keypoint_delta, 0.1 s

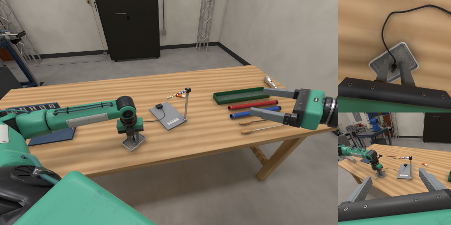R 262 262 337, -74 27 62, 64 0 76, 110. L -174 592 469, -2 100 6, 99 1 16, 26. Camera 620, 0 67 74, 100 0 0

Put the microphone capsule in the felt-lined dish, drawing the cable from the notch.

R500500500500500500500500500 L500500500509500502491500498
